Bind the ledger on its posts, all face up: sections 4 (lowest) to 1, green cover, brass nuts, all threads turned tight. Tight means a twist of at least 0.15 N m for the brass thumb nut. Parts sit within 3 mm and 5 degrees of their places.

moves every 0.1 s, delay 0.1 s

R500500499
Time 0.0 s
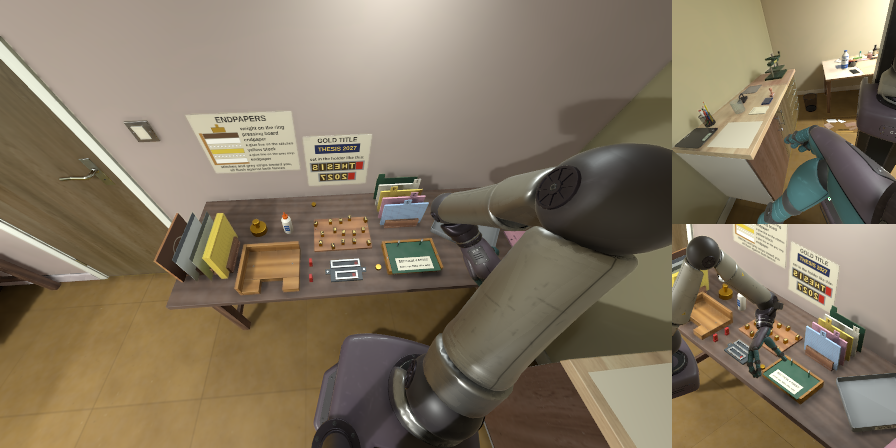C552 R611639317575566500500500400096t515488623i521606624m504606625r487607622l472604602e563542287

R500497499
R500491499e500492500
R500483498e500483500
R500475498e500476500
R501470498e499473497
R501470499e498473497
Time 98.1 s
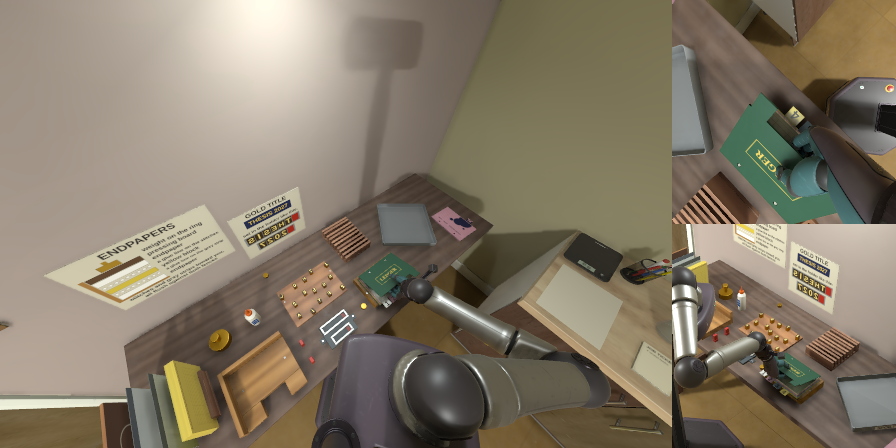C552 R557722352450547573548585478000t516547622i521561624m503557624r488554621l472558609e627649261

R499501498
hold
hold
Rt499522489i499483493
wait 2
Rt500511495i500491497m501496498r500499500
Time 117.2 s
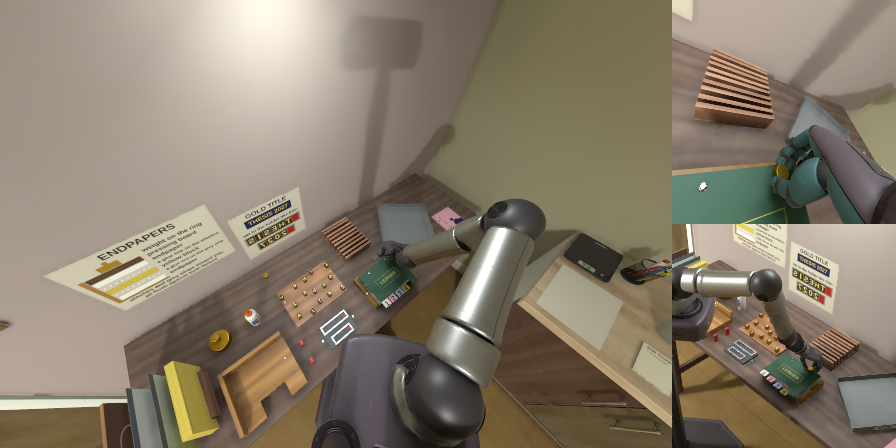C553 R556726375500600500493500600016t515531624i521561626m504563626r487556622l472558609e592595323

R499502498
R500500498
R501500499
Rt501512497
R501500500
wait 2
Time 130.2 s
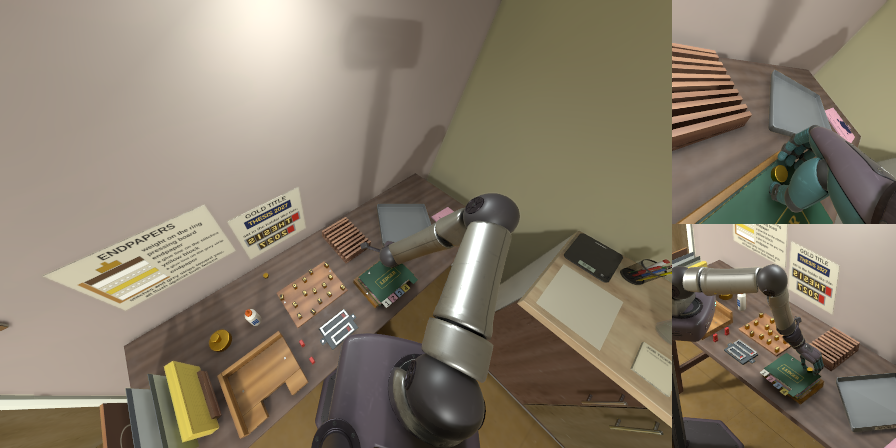C553 R556726376501600499531501595032t515523625i521570625m503570626r487570622l473572609e585596327

R501499499501438501500
R502499499501437501500
R504499500501437501500
R506499500501440500500t500507500i500495500m501494500r500495500l500495500e539548469
R507501501501453500500
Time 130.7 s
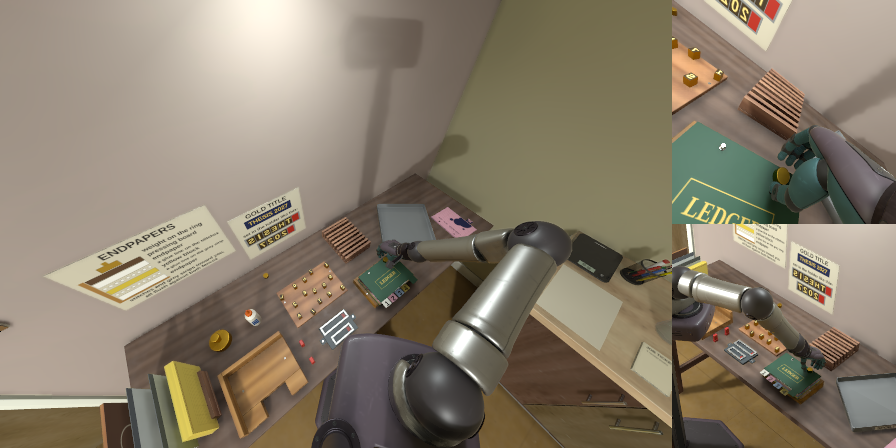C553 R554727375500600499436501577032t515523625i521570625m503570626r487570622l473572609e607605313

R504503502500467501500i500495500m500494500r500495500l500495500
R501503502500482501500t500505500i500495500m500494500r500495500l500495500
R500501501t500499500i500495500m500494500r500495500l500495500
Rt499500500i500497500m500494500r500495500l500495500
Rt500507498i500498499m500499499r500495500l500495500
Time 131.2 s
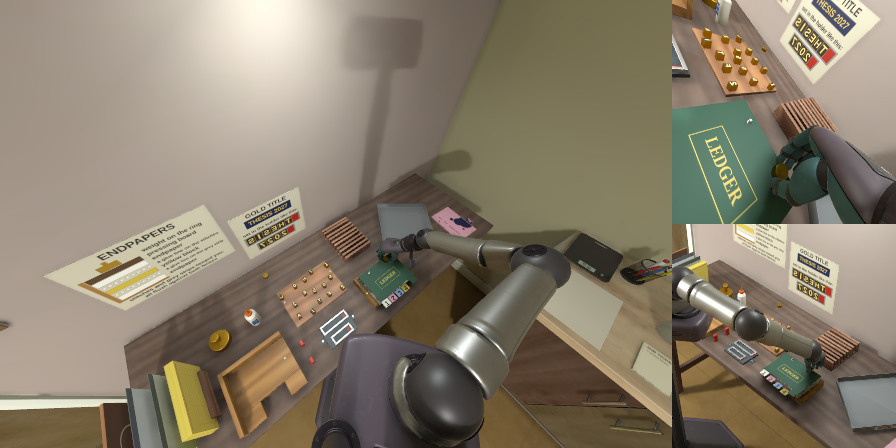C553 R556727375500600500407500537019t516529625i521563626m504562626r487563622l472565609e612617309

Rt500514496i499496498m500498498
R500500499500502500500t501520493i499492497m500497497
R499499500500510500500t502525491i499488496m500493497
R499499500500521500500i499487496
R498499500500538500500t501524491
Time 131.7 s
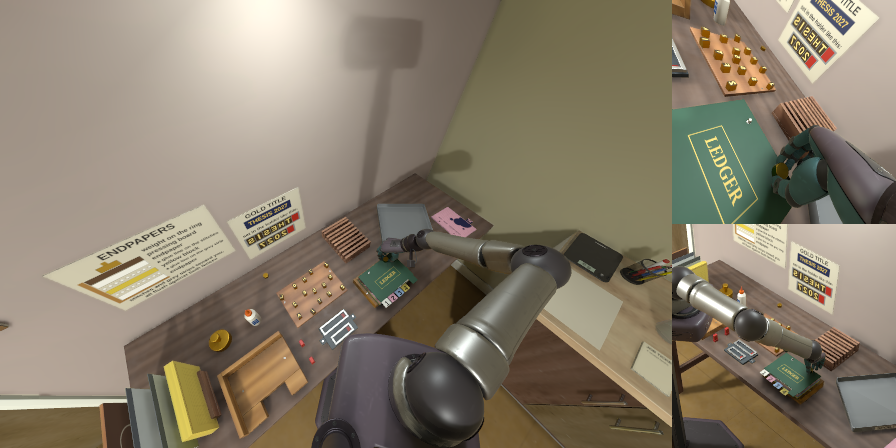C553 R556727375500600500409500541016t516532624i521563625m504562625r487558622l472560609e612616309

R497499501500553500500m501493497
R497499501500562501500
R498499501501565500500e448461539
R499499502501565499500
R500499501500565498500
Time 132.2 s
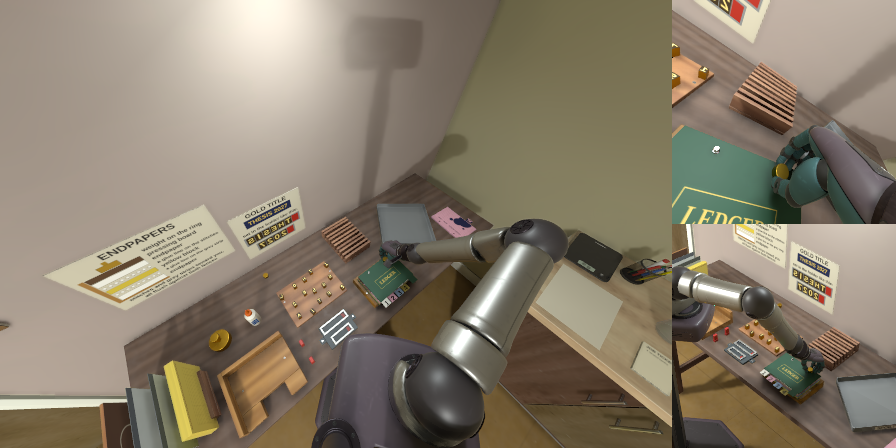C552 R555727375499600499463500593016t515531624i520561625m504561625r487558622l472560609e601601318

R500499501500565499500e444493533
R501499501500566499500
R501499501500566499500e461511522
R501499500499565499500
R501499500499565499500
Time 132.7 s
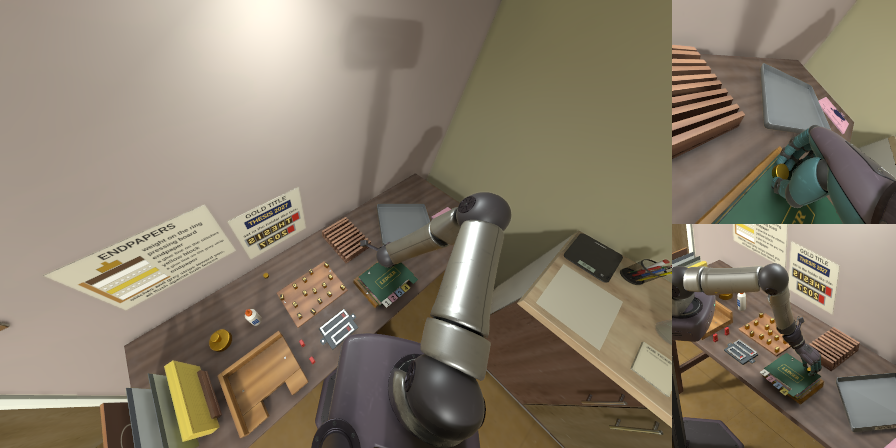C552 R556728376499600500560500580016t514531624i520561625m504561625r487558622l472560609e579598331

R501499500499565499500e483528512
R501499499499566499500t504526490i500489496
R501499499499566500500
R501499499500565500500
R502499499500565500500
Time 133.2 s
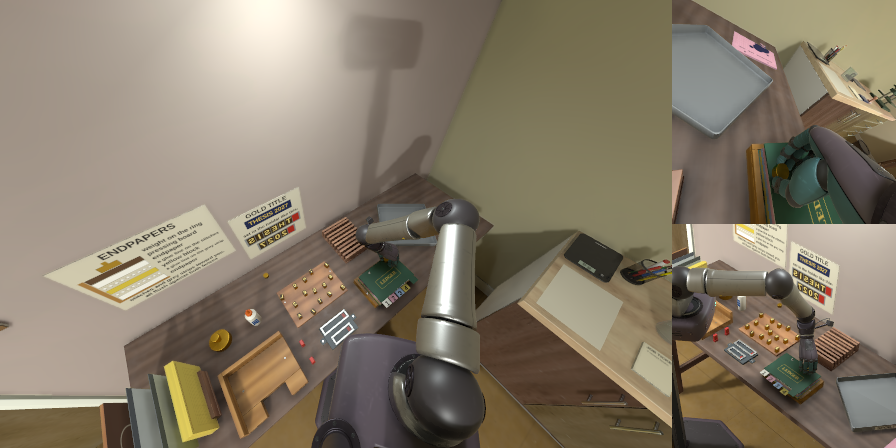C553 R557727376500600500600500491016t514532624i521562625m504562625r487558622l472560609e572610336

R502499498500565500500t504524491
R502499498500566500500
R501499498500566501500
R501499498500565501500
R501499498500565501500
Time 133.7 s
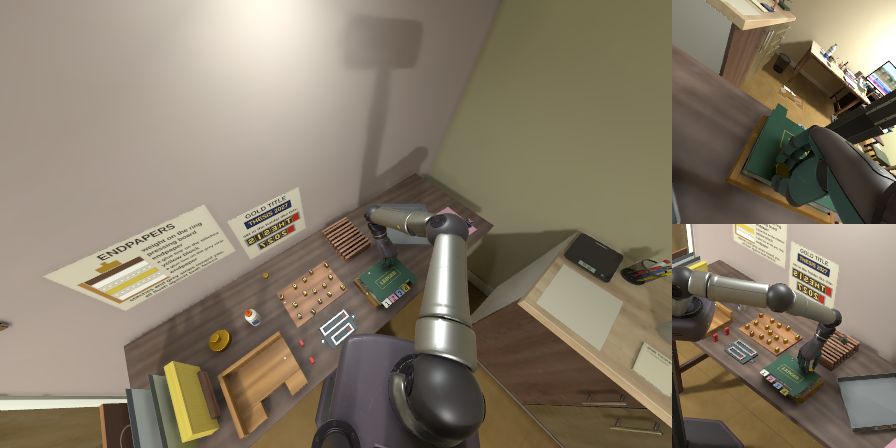C553 R557727375501600500545500411015t516532624i521563625m504563625r487558622l472560609e573623336

R501499497500565501500
R501499498500565501500t501523491i499486495
R500499498500565501500
R500499498500565500500
R500499498500562500500e553502462
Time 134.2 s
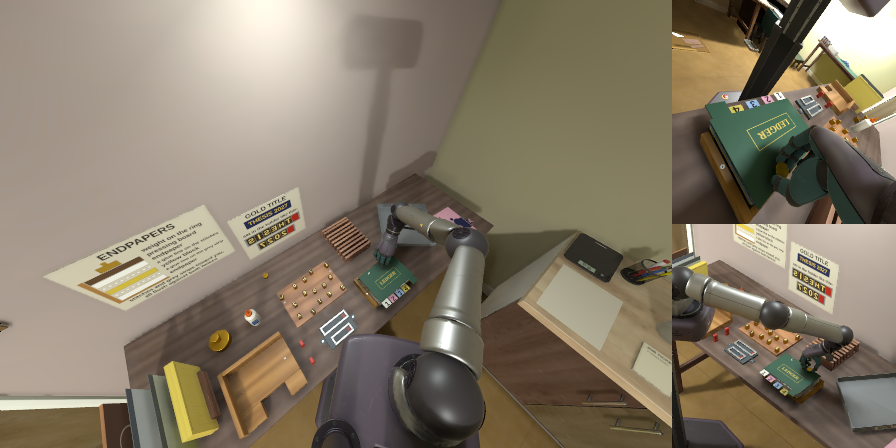C553 R557728375501600500447500415015t516533624i521563625m504563625r487558622l472560609e588629329

R499498498500550501500
R499498499500535501500
R499498499500519501500
hold
hold
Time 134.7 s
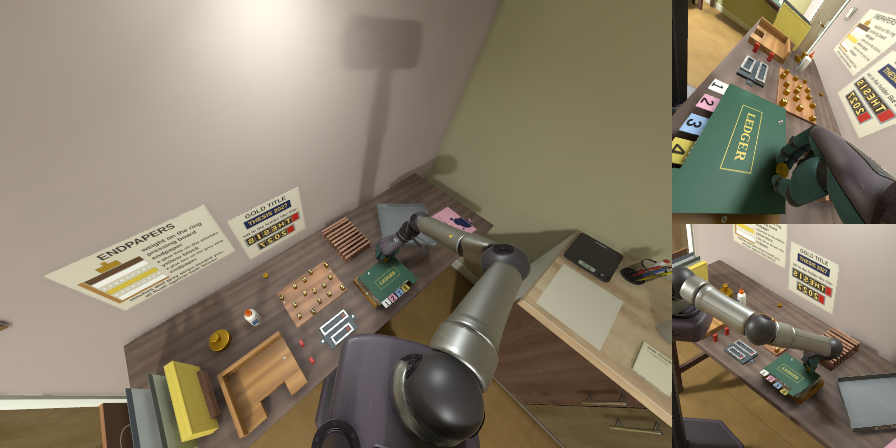C553 R556727375500600499405500470015t516533624i521563625m504563625r487558622l472560609e605629316

hold
Rt501517494i499490497m500494498
R499497500501498500500t500506498i500496499m500498499
R499496500501492500500t500499500i500501500m500501500r500501500l500501500
R499495500500482500500t500497500i500503500m500503500r500504500l500504500
R500496500500464500500t500496500i500505500m500505500r500506500l500506500
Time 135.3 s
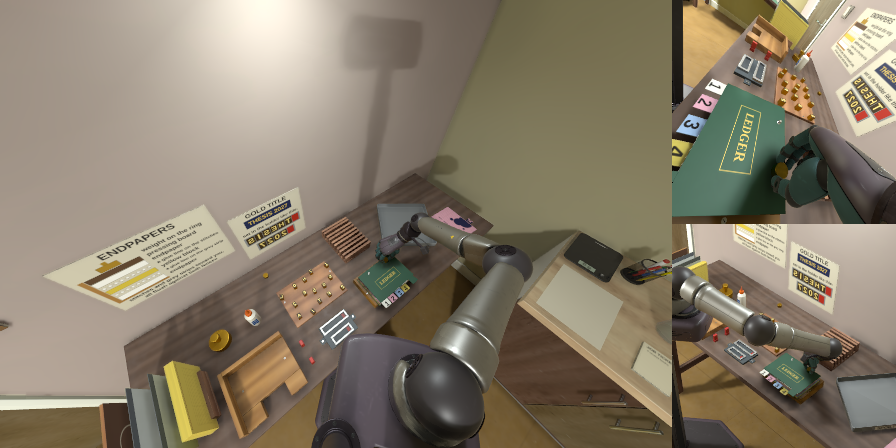C553 R556727375500600500405500468018t516531624i522564626m504563626r487558622l472560609e605629316

R500498500500449500500t499493500i500507500m500506500r500510500l499511500
R500500500500439499500i500504500r500509500l500509500
R500500499500436499500t499496500i500501500
R500499499500435499500r500503500
R501499499500435499500
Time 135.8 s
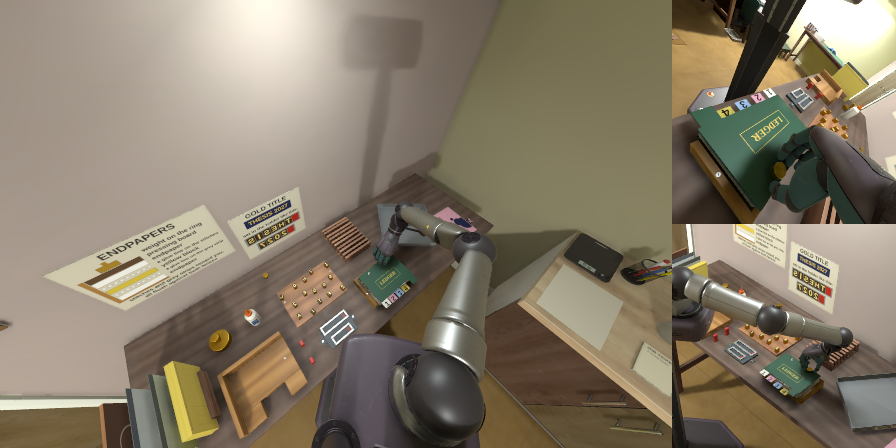C553 R556726375500600501453500412031t515524624i521571626m504570625r487569622l472571609e588631328

R501499500500434499500
R501499500499434499500
R500499500499435499500
R500500499500435499500
R500499499500435500500
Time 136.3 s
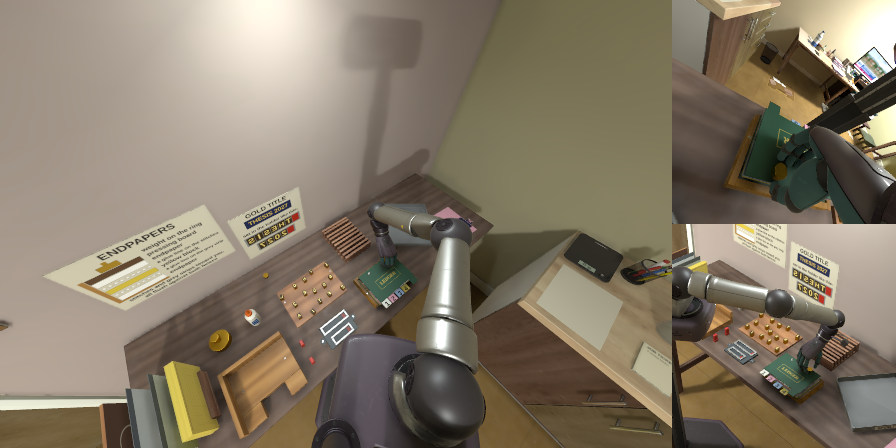C553 R557726376500600500551500414032t515523624i522570625m504570626r487570622l472572609e575624335

R500499499500435500500
R500499499500436500500
R500499499500436500500
R500499498500436500500
R499499498501436500500
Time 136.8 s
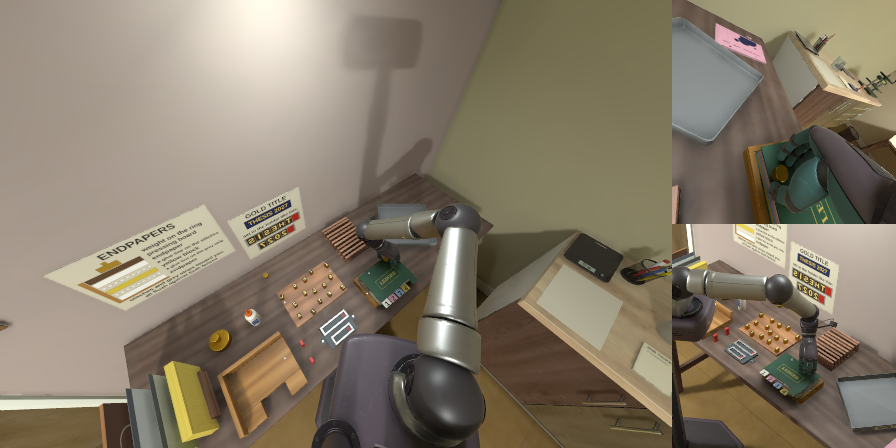C553 R556726376500600500600500499032t515523624i522570625m504570626r487570622l472572609e575610335

R499499498501436500500
R500499498501436500500e522476485
R500499498500436500500
R500499498500436501500
R500499498500435501500e543495473
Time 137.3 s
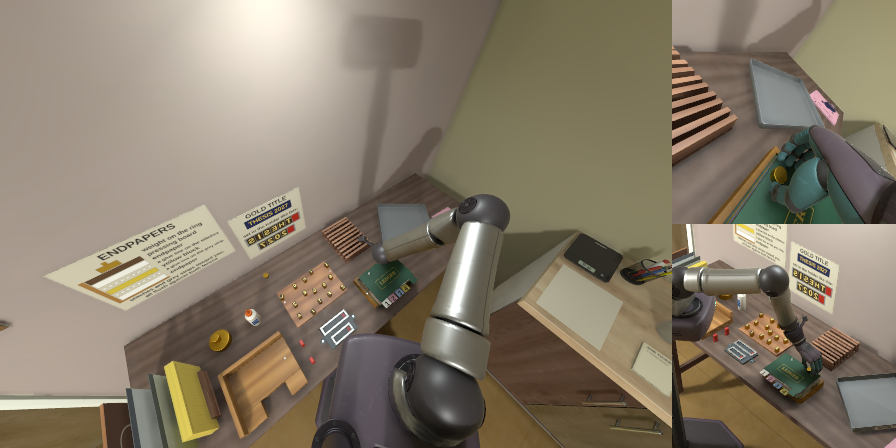C553 R556726376500600500553500585032t515523624i522570625m504570626r487570622l472572609e582598329

R500499498501435501500
R502499498501436501500
R503499498501436501500
R504499499501436501500
R505500500501439500500t500505500i499495500m500494500r500495500l500495500e540549469
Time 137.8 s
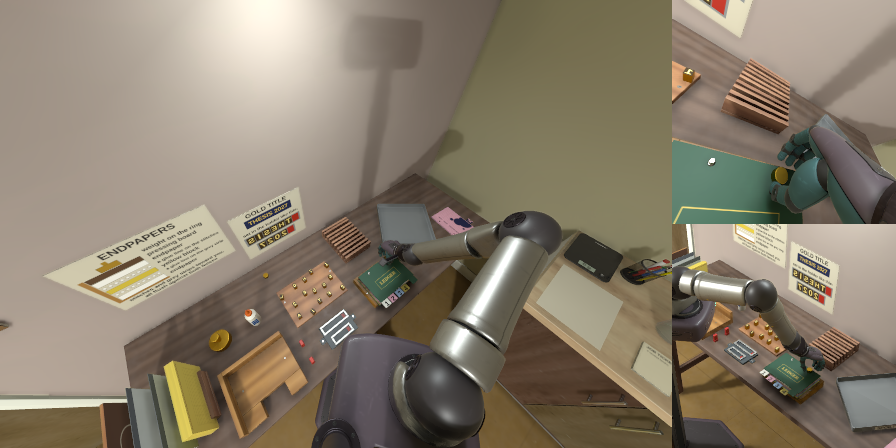C553 R554726375500600499455501589032t515523624i522570625m504570626r487570622l472572609e602600316

R506502501501451500500e521542484
R504503502501466501500i500494500m500494500r500495500l500495500
R502503501500482501500t500504501i500494500m500494500r500495500l500495500
Rt500503500i500494500m500494500r500495500l500495500
R500500500t500499500i500499500m500494500r500495500l500495500
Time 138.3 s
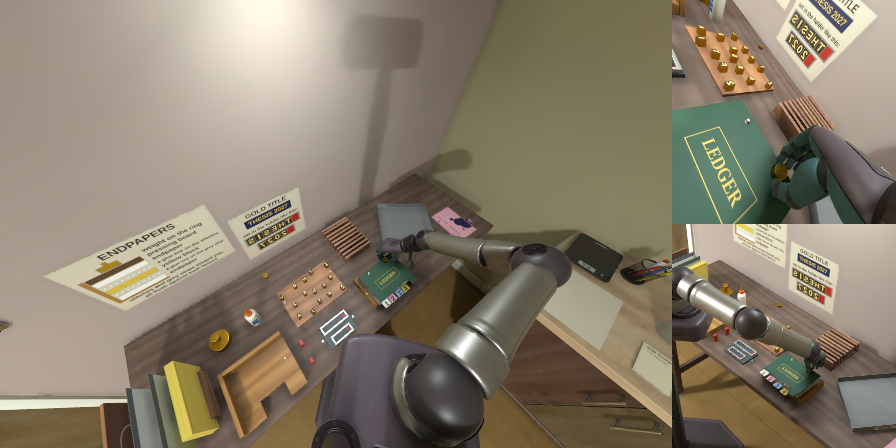C553 R556728375500600500408500539020t515528624i521564626m504563626r487564622l472566609e612616309

Rt500504499i500496499m500499499r500493500l500494500
Rt500510497i500493497m501499498
R500500499500502500500t501517495i500490497m501498498
R500499499500510500500t502522493i499488496m501495498
R499499500500521500500t502522493i499487496m500494498
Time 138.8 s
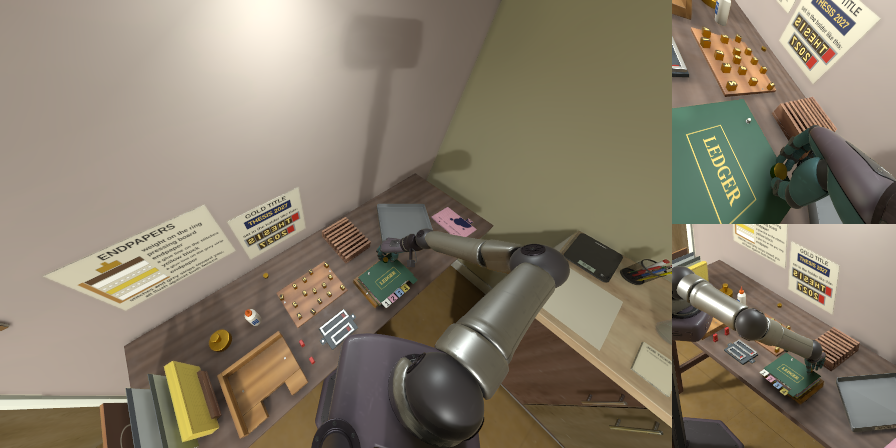C553 R556728375500600500408500538017t515530624i521563626m504561625r487556622l472558609e612617309

R498499500500538500500i499486496
R497499500500553500500t503522492i499486495m500494497l500499500
R497499500500562500500t504524491i499486495
R498499501501566500500t505526491i499486495m500494498e446463540
R499499501501566499500
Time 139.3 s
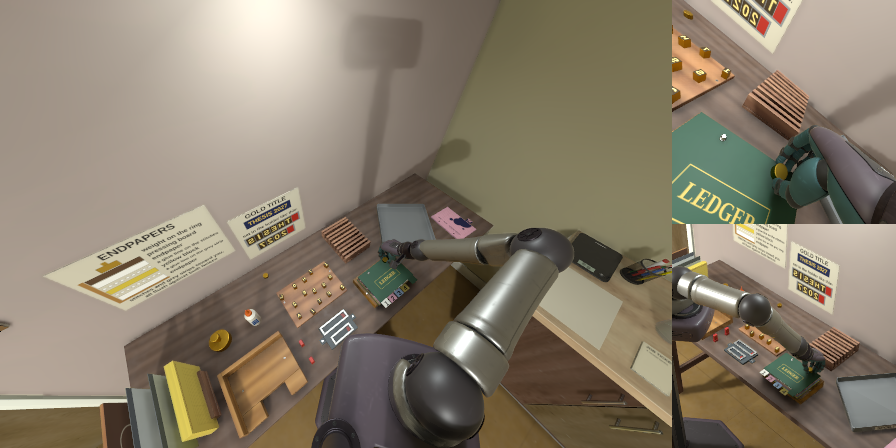C552 R555728375500600499446501584016t513530624i521561625m504560625r487556622l472557609e605604315

R500499501500564499500t507526490e443485536
R500499500500551498500
R499500500500536498500
R499499500500519499500
hold
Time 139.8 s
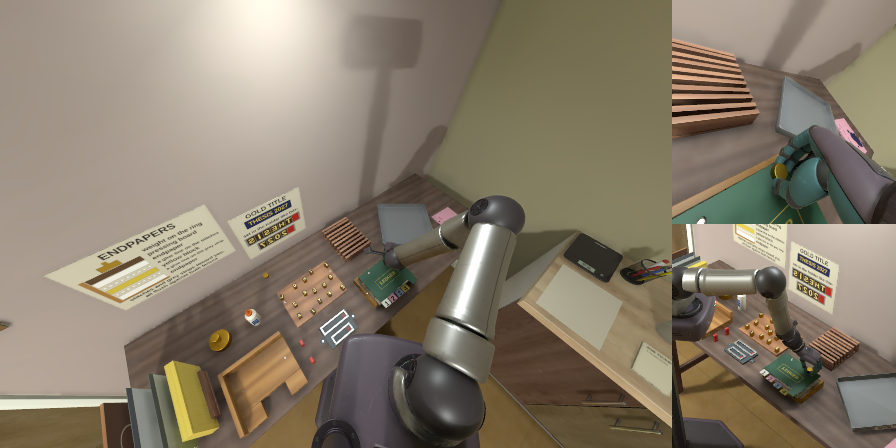C553 R556728375500600500530500595015t514530624i522561625m504559625r487556622l472557609e584597328

R499499501500502500500
hold
hold
R499499501500506500500
R499499501500515500500t507525491e492504505
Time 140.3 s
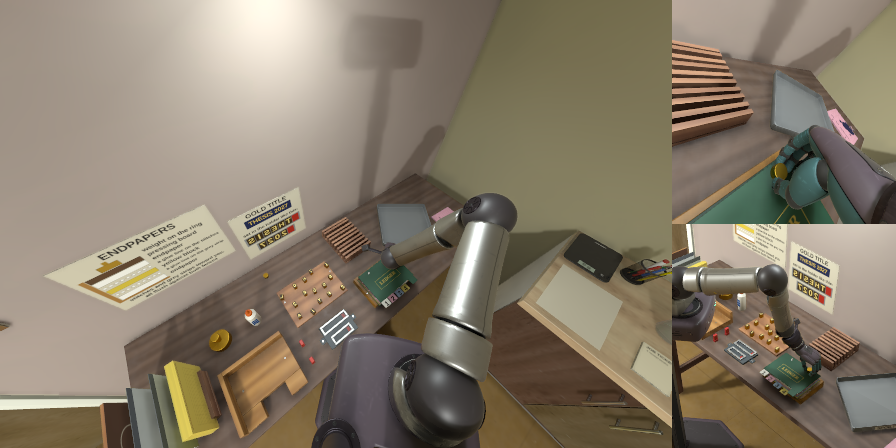C553 R556728375500600500537500593015t514530624i522562626m503559625r487556622l472557609e582597329

R499499502500527500500
R499499502501535500500
R499499502500535500500
R498499501500530500500e490511507
R499499502500526500500
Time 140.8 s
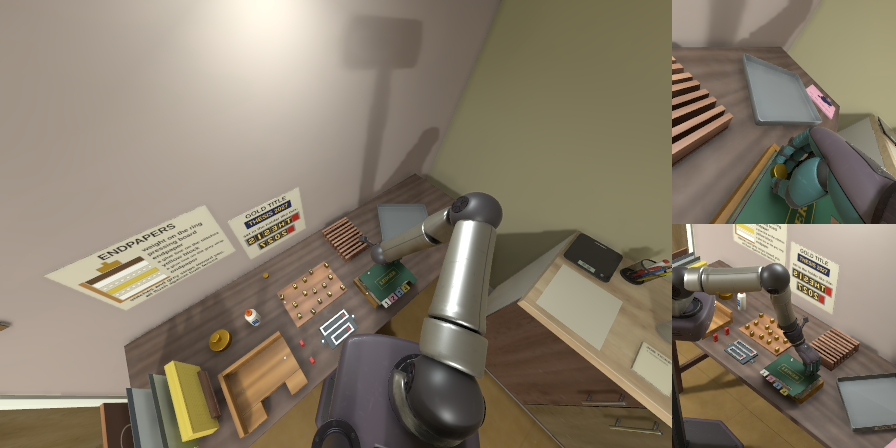C553 R556728375500600500570500571015t516530624i522562626m503559625r487556622l472557609e577599332

R499500501500523500500
R499499501500521500500
R499499501500520500500
R499499502501519500500
R499499502501517501500t504525491i498484495
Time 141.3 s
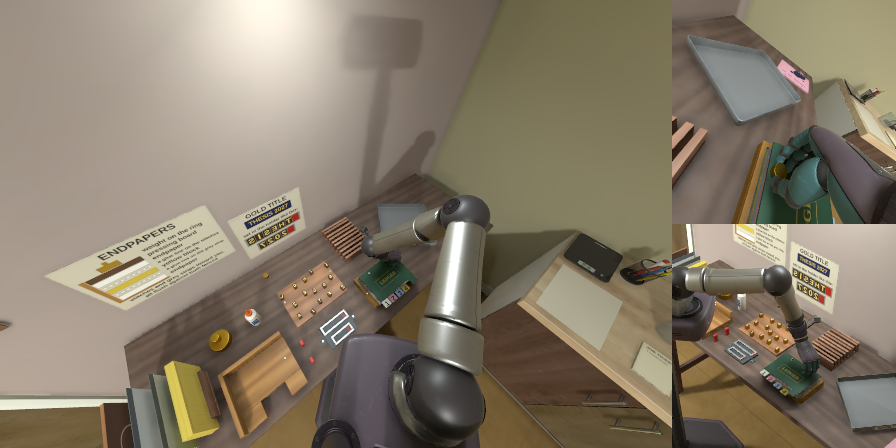C553 R557728375501600499591500541015t517531624i522562626m503559625r487556622l472557609e574604334

R499499502500511501500
R499499502500505501500
hold
hold
R499500501501507500500
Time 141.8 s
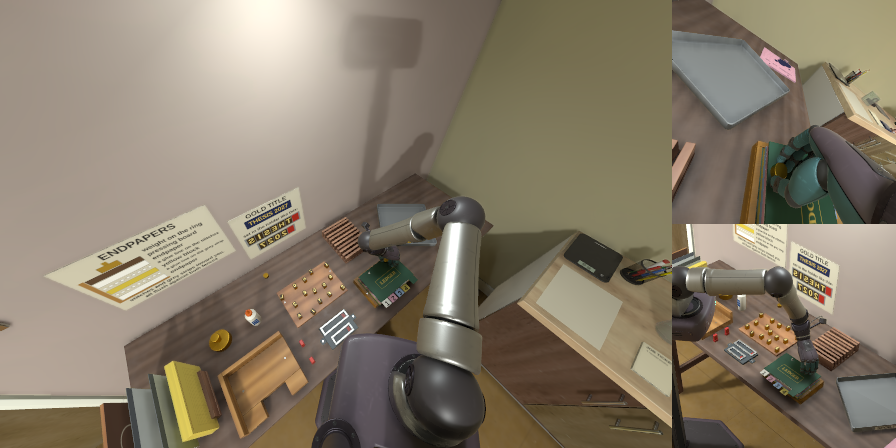C553 R556728375500600499597500526015t517531624i521563626m503559625r487556622l472557609e573605335

R500500501501514500500t503524491i499483493
R500500502500520500500
R500499502500523501500
R500499501500524501500
R500499501501523501500
